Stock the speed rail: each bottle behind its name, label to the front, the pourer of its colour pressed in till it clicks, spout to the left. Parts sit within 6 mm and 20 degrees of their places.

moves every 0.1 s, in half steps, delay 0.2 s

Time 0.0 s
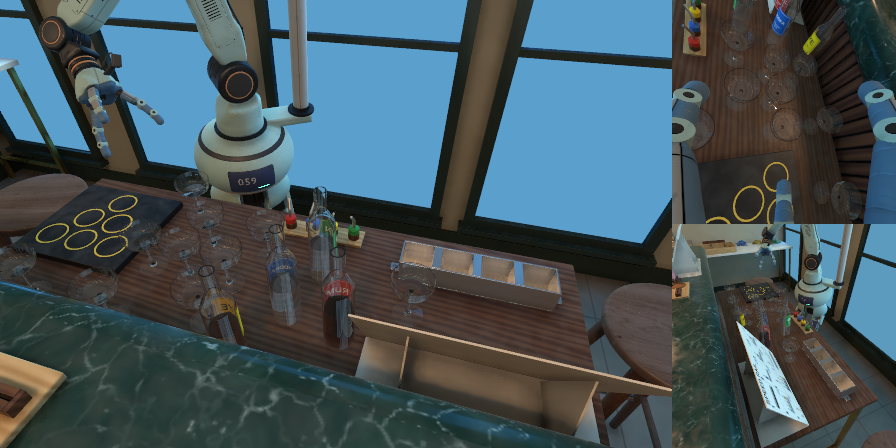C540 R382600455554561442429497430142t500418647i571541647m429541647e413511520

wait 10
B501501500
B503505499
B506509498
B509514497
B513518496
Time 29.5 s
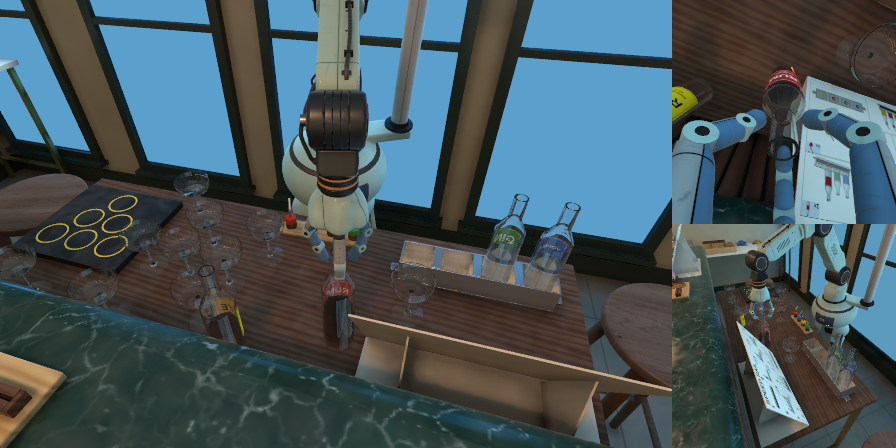C540 R501619371500600500588500453035t500475647i522513647m478513647e503530454

Rt500506500i495497500m505497500
Rt500502500i495497500m505497500
Rt500500499i495497499m505497499
Rt500508497i492495496m508495496
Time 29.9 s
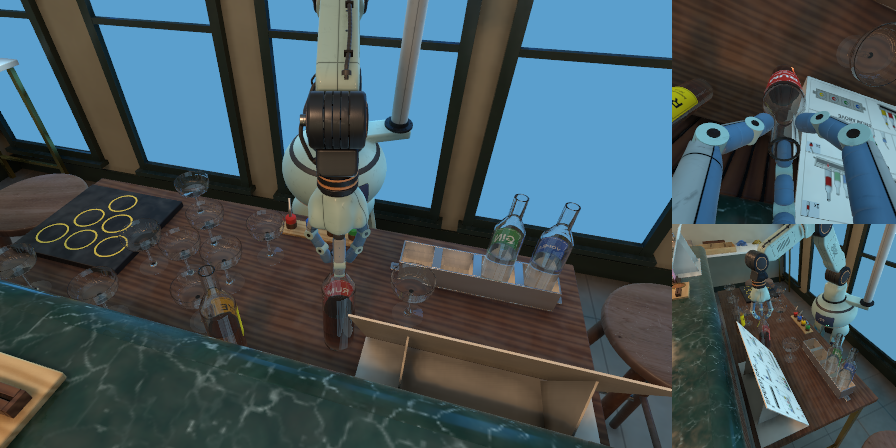C540 R501619371500600500588500453024t500480648i517510647m482510647e503530454

Rt500521490i479488487m522488487
Rt500530483i468482475m533482475
Rt500531480i465480471m535480471
Rt500530481i466479471
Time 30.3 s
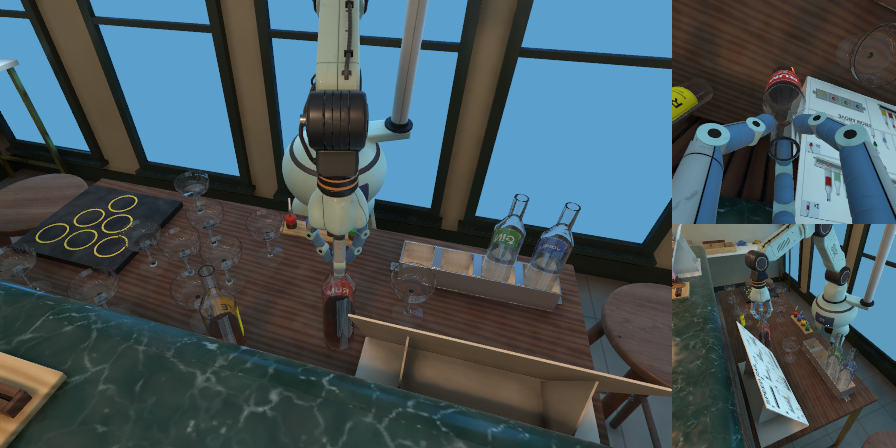C540 R501619371500600500588500453020t500482647i515510647m485510647e503530454

hold
Ri466478471
hold
R500496500
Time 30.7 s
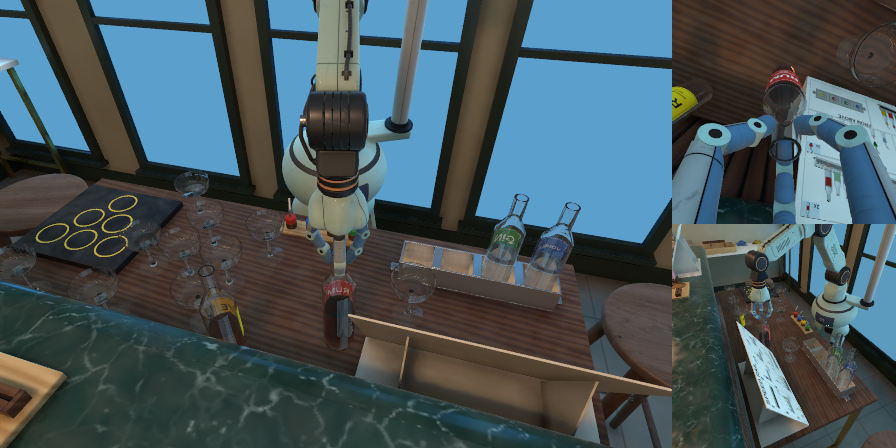C540 R501619371500600500588500453019t500483646i515510646m485509646e503530454

R502482500500502502500
R501464506
R505448525500502500500
R508438547500504500500
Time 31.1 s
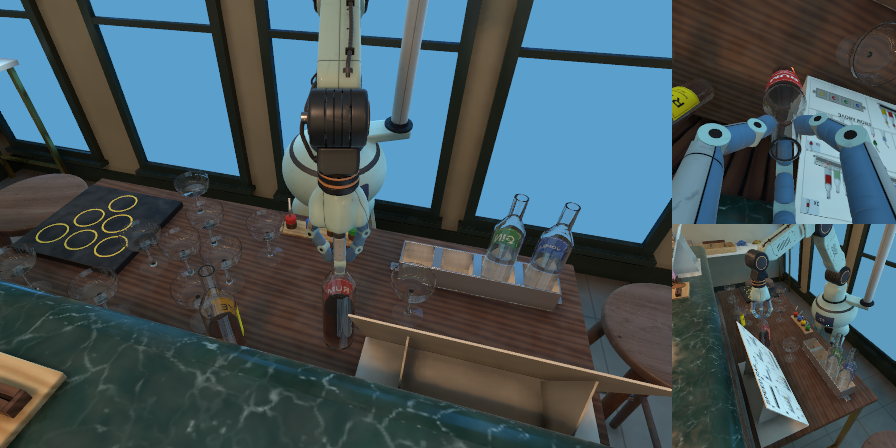C540 R501616371500600500588500452019t500483646i515510646m485509646e503529455

R519438575500506500500
R528442594500510500500
R537446604500512500500
R547450605502512500500t500529482i467477470m533480472
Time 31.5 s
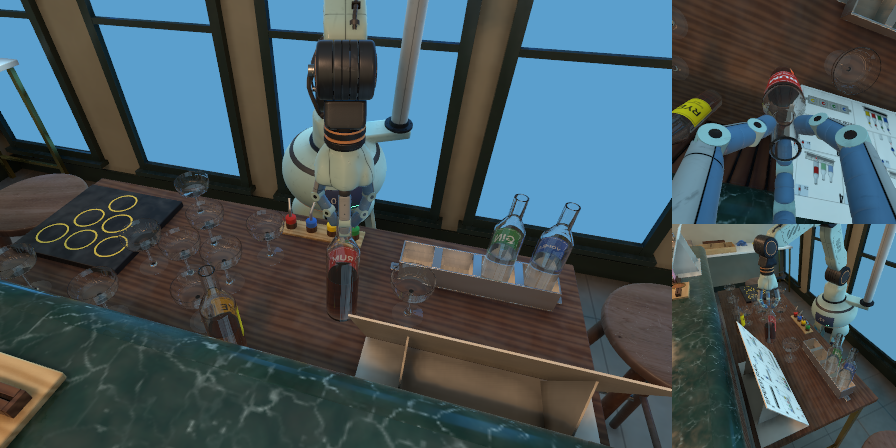C540 R505603386500600499585500448019t500483646i515510646m485509646e505518471

R562456597502514500500
R577458590502514498500
R591462574502514498500
R602466555502516498500
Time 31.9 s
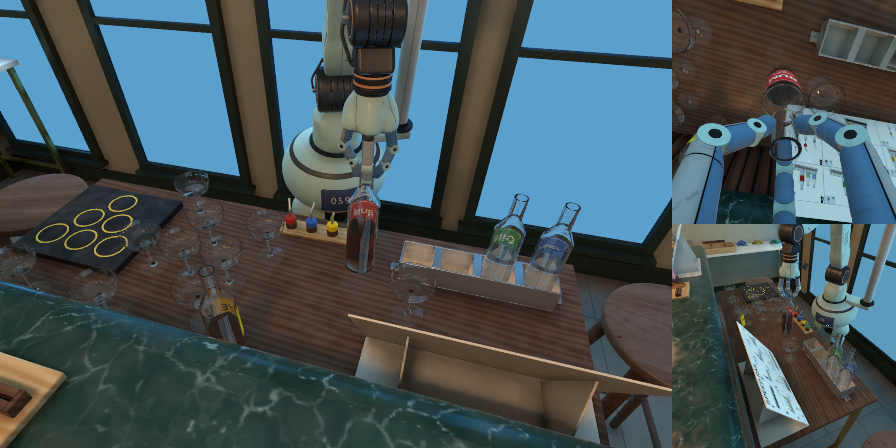C540 R519594408499600499580500440019t500483646i515510646m485509646e506511492

R614474537502516498500
R623480520500514498500
R623490503500512498500
R616500493500510498500
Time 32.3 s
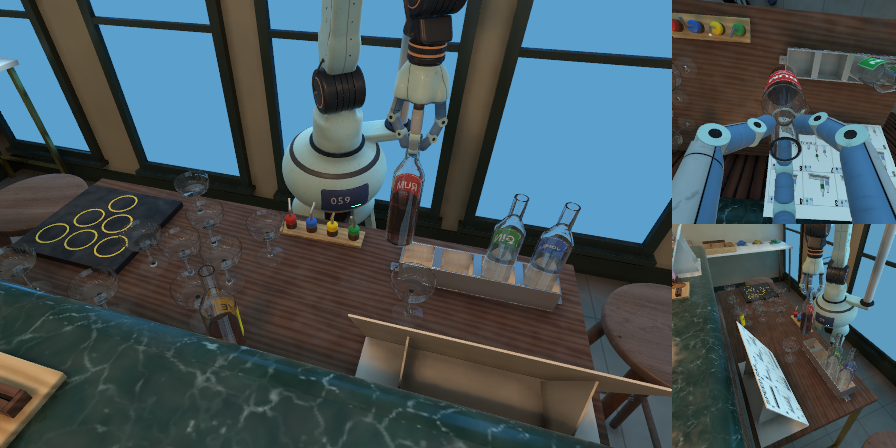C540 R543589417499600499572500431019t500483646i515510646m485509646e508510495

R599514486500508498500
R578524486500506498500
R552528488500504498500
R529530492500504498500
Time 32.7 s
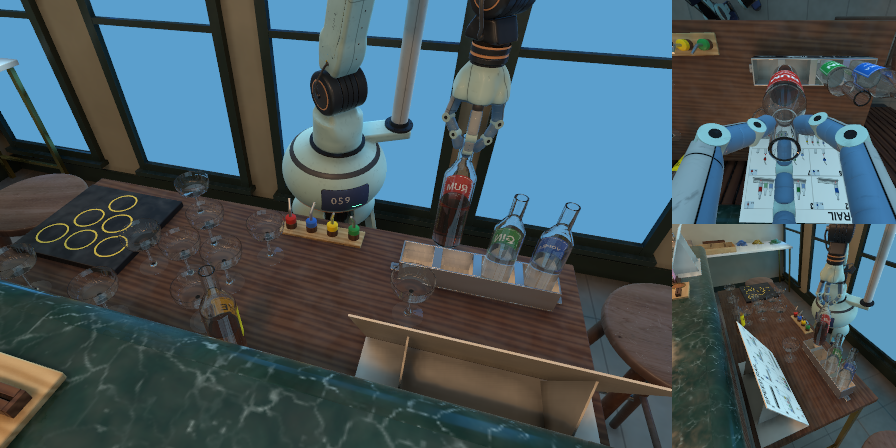C540 R564591414498600500568501426019t500483646i515510646m485509646e516514485

R513528496
R504524497
R502516500
R502512500
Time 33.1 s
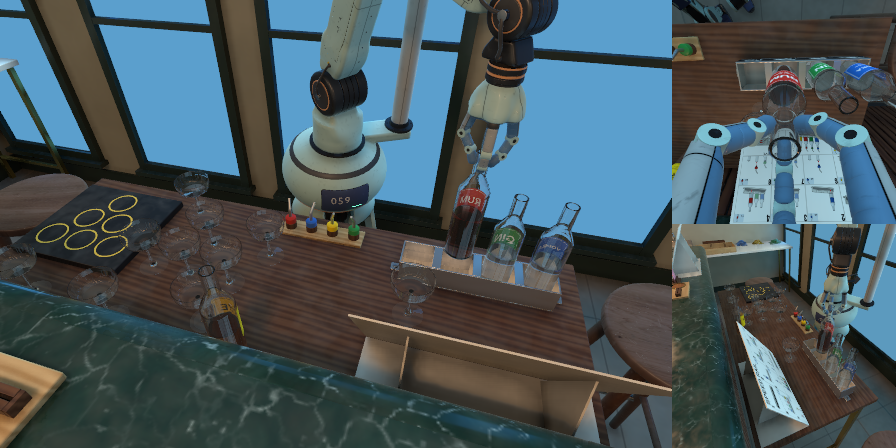C540 R568598413499600500566501425019t500483646i515510646m485509646e519515482

hold
Ri467476471
hold
hold
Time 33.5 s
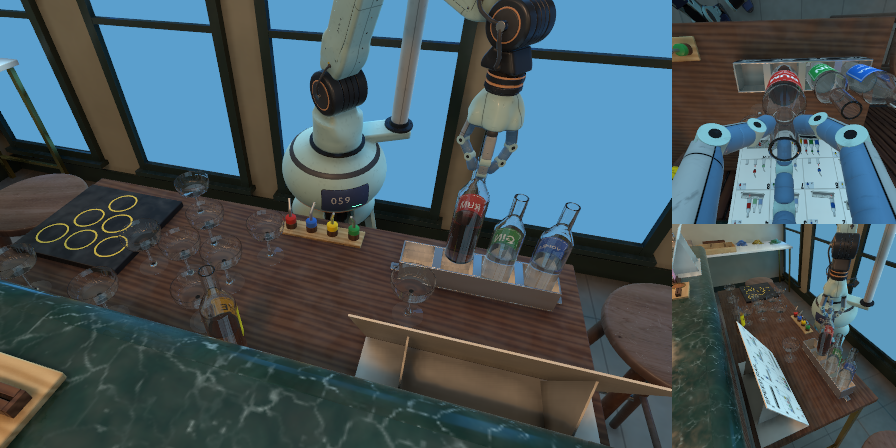C540 R569600413499600500566500425019t500483646i515510646m485509646e519516481

R498508500
R498518500
R500524500
R500526500
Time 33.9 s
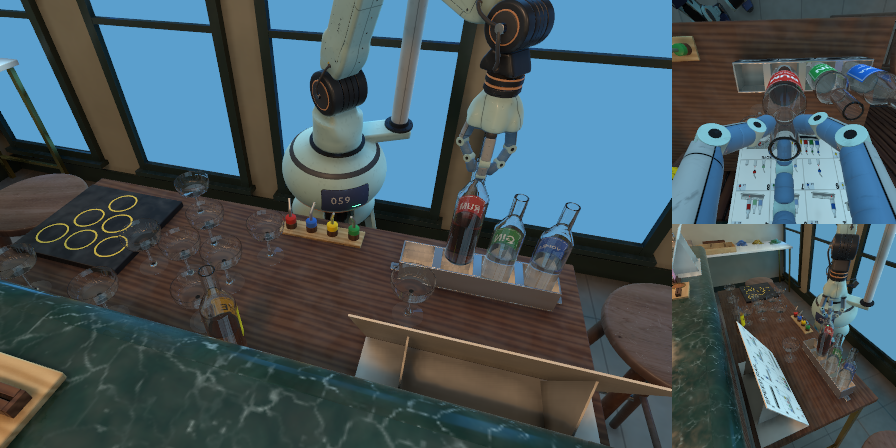C540 R568603413499600500566500425019t500483646i515509646m485509646e520516481

R500534500
R500542500
R500540500
R500532500
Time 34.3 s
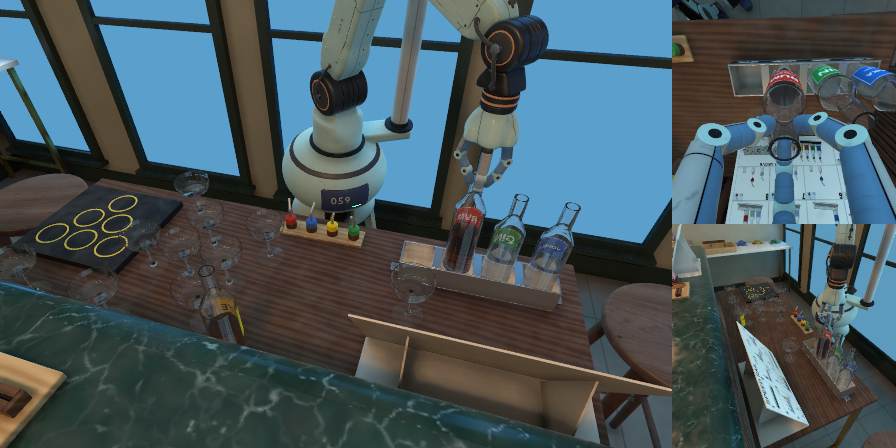C540 R568611413499600500566501425019t500483646i515509646m485509646e521517479

R500524502
R500518502
R500508500
hold
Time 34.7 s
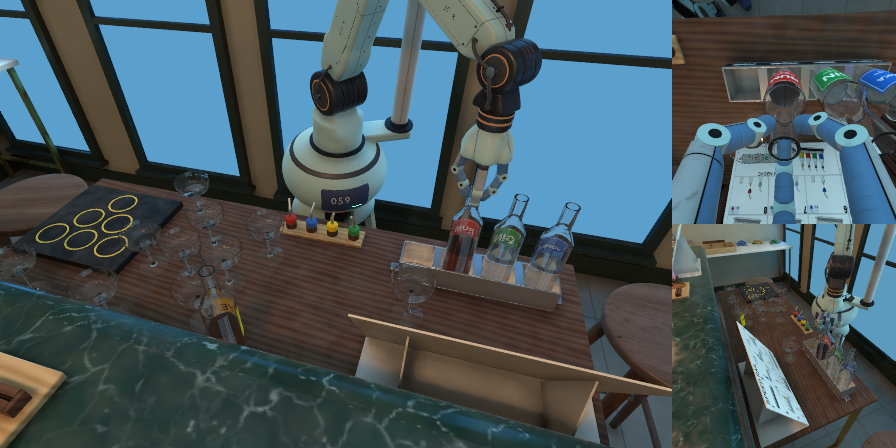C540 R569618413499600500566500425019t500483646i515509646m485509646e522518477

hold
R500502502t500523488i473481480m526484482
Rt500508497i490492495m510494495
Rt500499500i501500500m499500500
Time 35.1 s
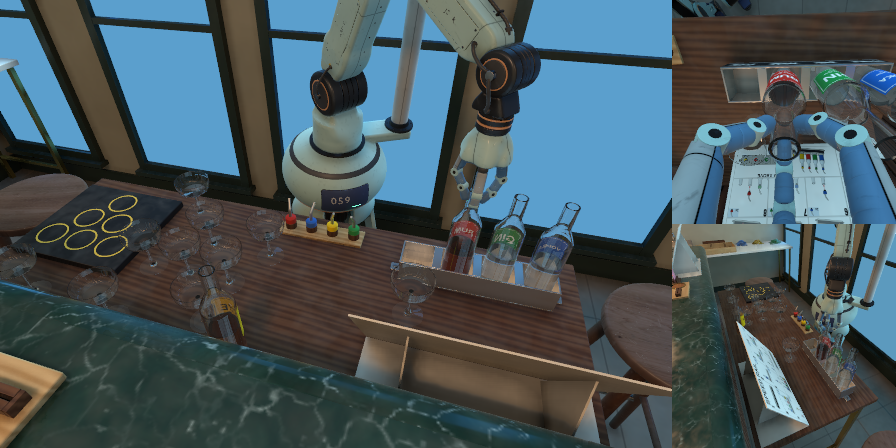C540 R568618413499600500566500425019t500483646i515509646m485509646e522518477

R500502500t500497500i503501500m498502500
Rt500496500i504502500m496502500
Rt500489500i510505500m490506500
Rm489506500
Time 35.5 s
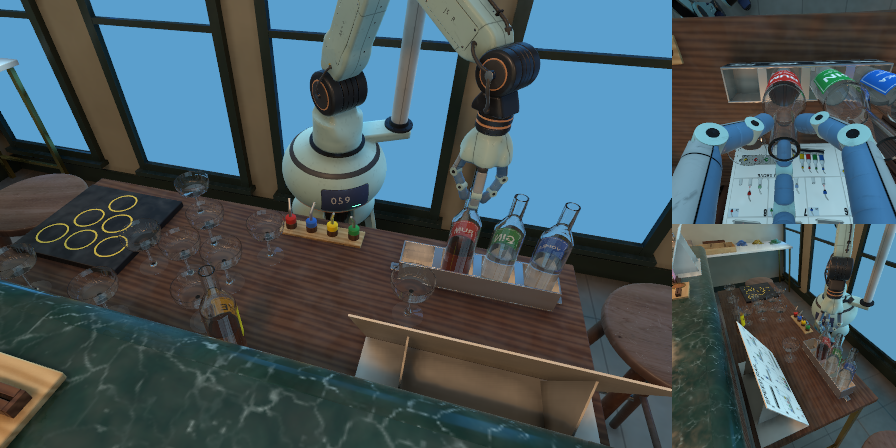C540 R568618413499600500566500425026t500479647i518511647m482511646e522518477

Rt500493500i506503500m492504500
Rt500498500m498501500
R500488500500500498500t500497500i503502500m498501500
R500468500
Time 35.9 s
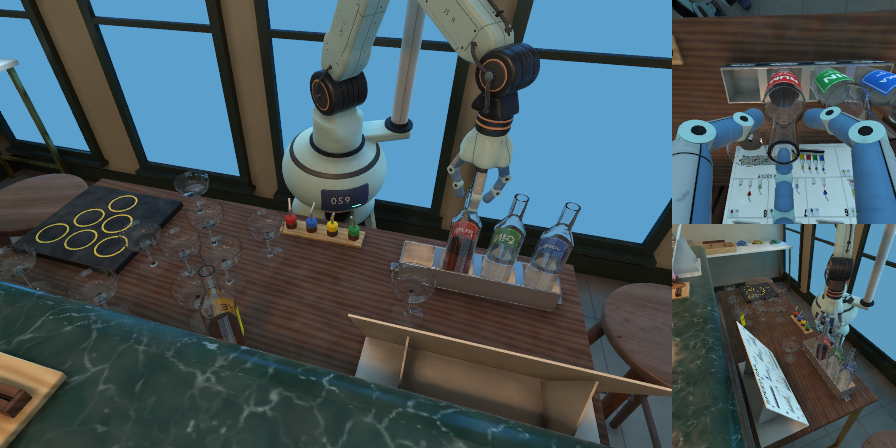C540 R568618413499600500566500425045t500470647i526515647m473516647e522518477

R490448497
R477438491500504500500
R452438480500508500500
R421444468500512500500
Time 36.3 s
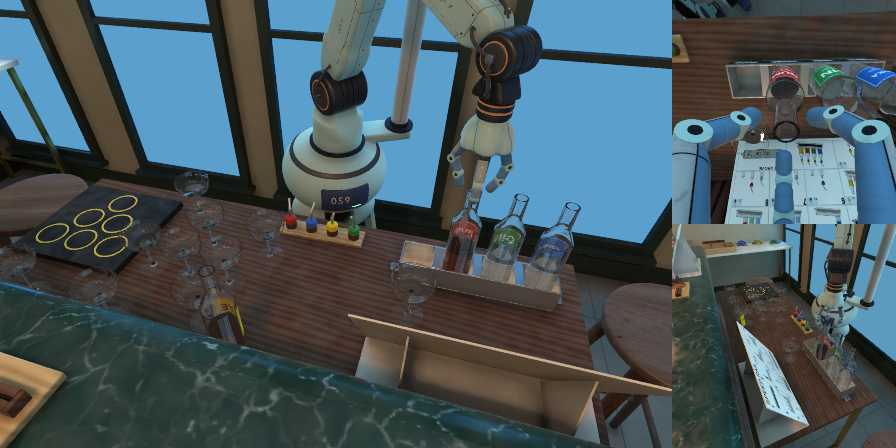C540 R566608412500600500566500424050t500467647i529517647m471516647e519516480

R399456457500514500500
R387470453500518500500
R385482451500520502500
R384490449500522502500
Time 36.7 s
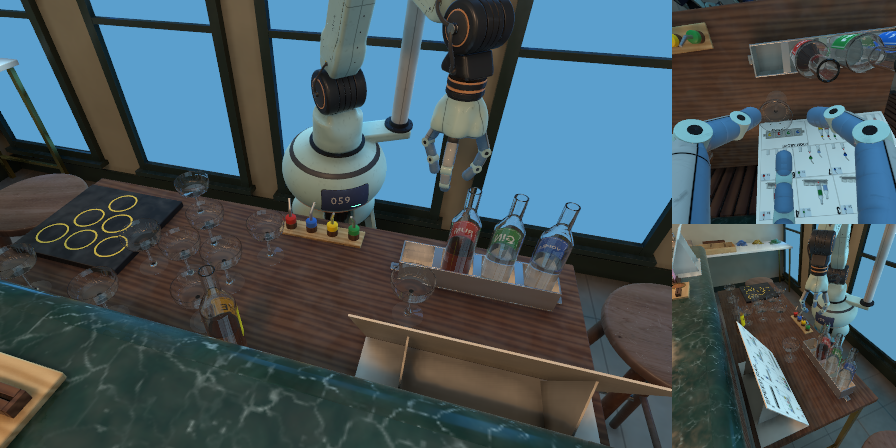C540 R546598404501600500557499418050t500467647i529517647m471516647e513514482

R382498449500524502500
R384502449500524502500
R380506448500524502500
R380508448500526502500
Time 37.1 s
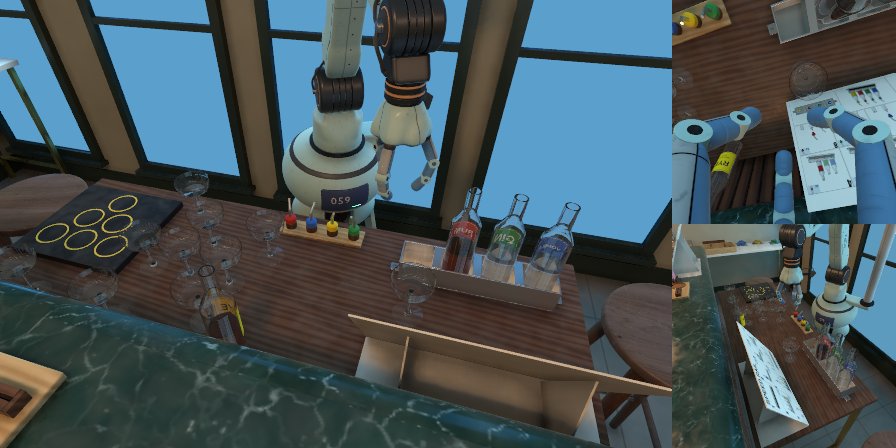C540 R520597393501600500542499409050t500467647i529517647m471516647e508516477

R382510449500526502500
R382512447500524502500
R382512447500524502500
R384512449500524502500
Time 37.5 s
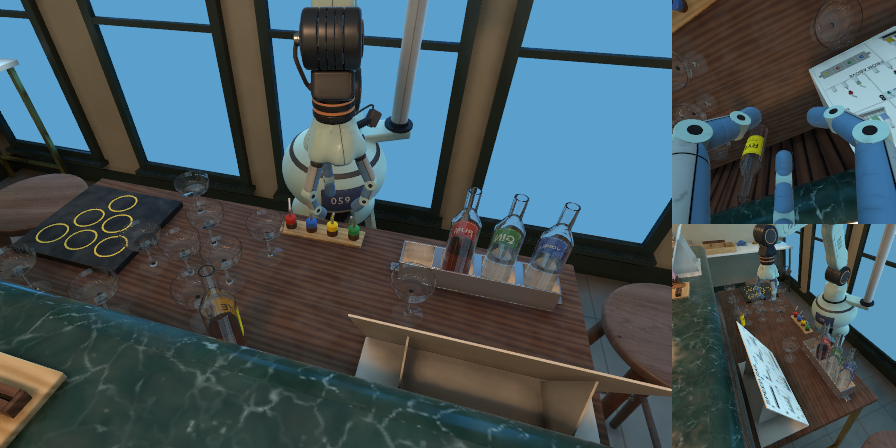C540 R494598382501600500524500403050t500467647i529517647m471517647e501521467

R384512449500522502500
R384510447498518502500
R389508450498516502500
R399506455500514502500
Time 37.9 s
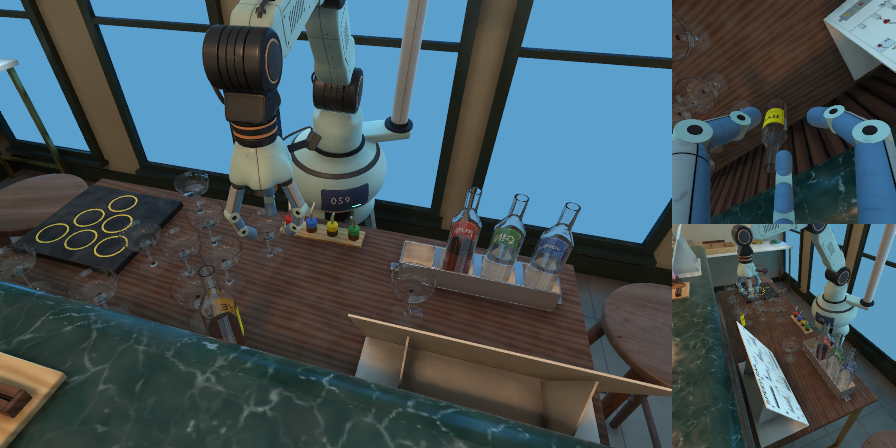C540 R468601370501600500508500400050t500467647i529517647m471517647e490531454

R420508464500510502500
R447514475500506502500
R473512487
hold
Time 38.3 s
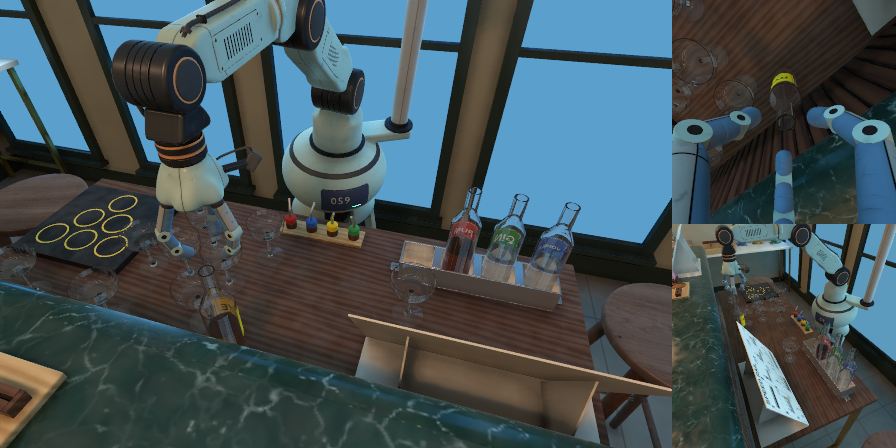C540 R450602363501600500500500400050t500467647i529517647m471517647e480544444

hold
hold
R501518496t500501500i499499500m501499500
R501536492498502502500t500505500i495497500m504498500
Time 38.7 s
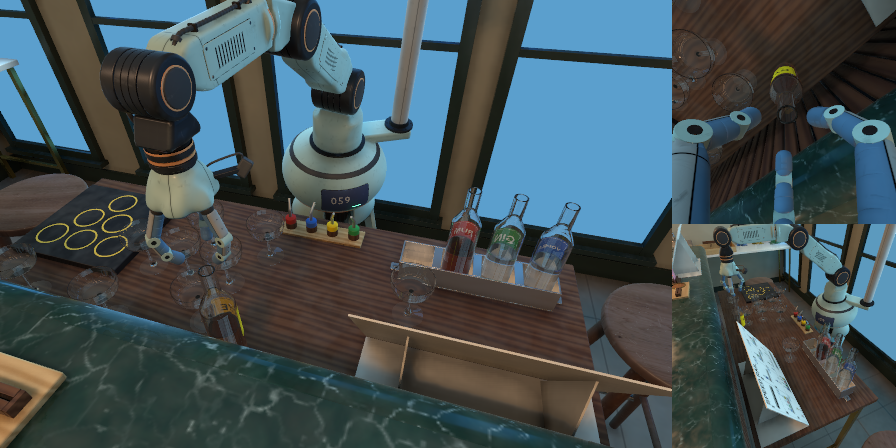C540 R449603362500600500500500400050t500467647i529517647m471517647e479545443

R501550494t500508498i490494497m509495497
R502558498500500500500t500504500i497498500m504498500
R502552500t500509497i489494496m511494496
R500538498t500499500i502501501m498501501
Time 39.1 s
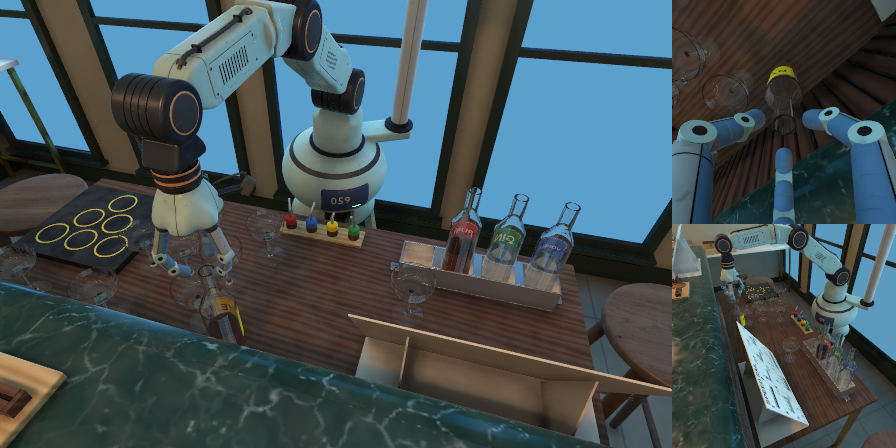C540 R449613361500600500499500400036t500473646i522513645m477513645e479546442

R500520500
Rm495503502
Rt500498501
Rt500503501i497498501m503498501
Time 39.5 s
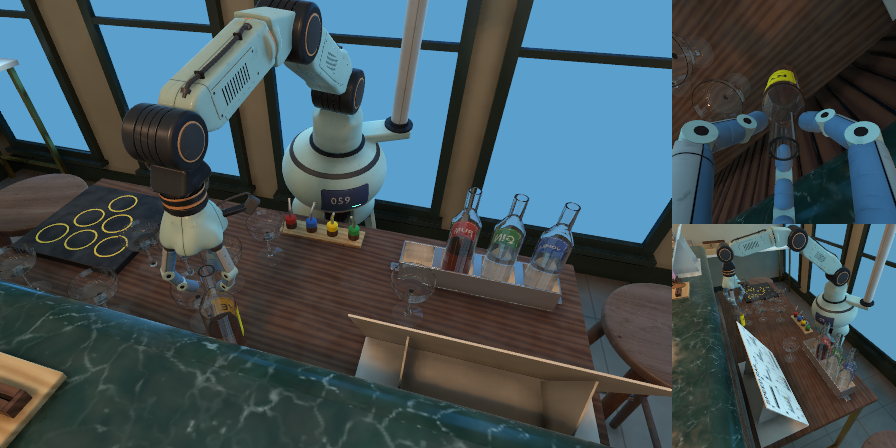C540 R449619361500600500499500400038t500473646i523513646m477514646e479546442

hold
Rt500505500i496498500m504498500
Rt500505500i495497500m505497500
Rt500505500i495497500m505497500
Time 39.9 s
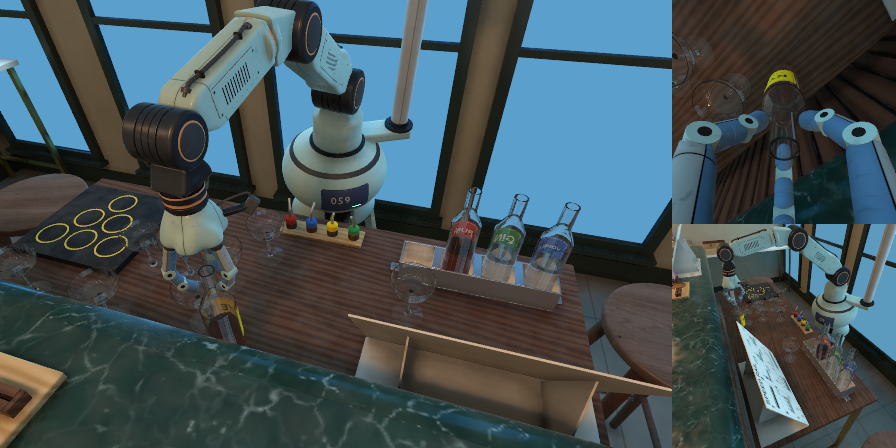C540 R449619361500600500499500400032t500476647i521512647m479512647e479546442

Rt500505500i495497500
Rt500505500i495497500m505497500
Rt500506497i492495496m508495496
Rt500517491i478487486m522487486
Rt500526484i467481473m533481474
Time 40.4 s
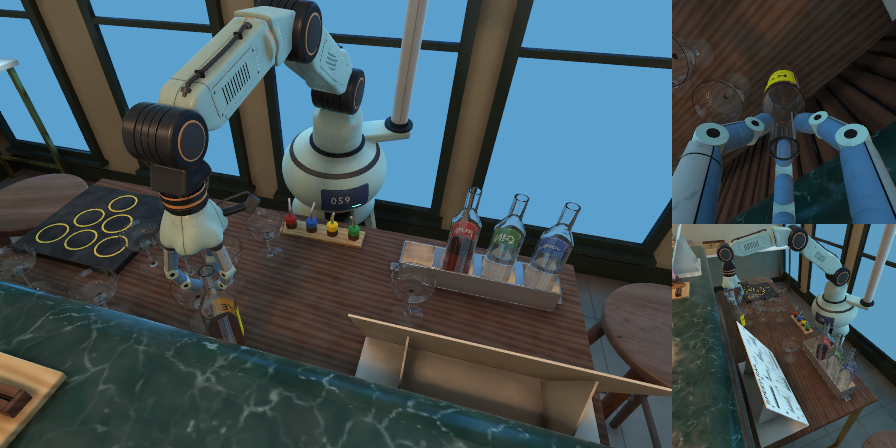C540 R449618361500600500499500400023t500481647i517509648m483510648e479546442

Rt500529482i465480470m535480471
hold
hold
Ri466479471
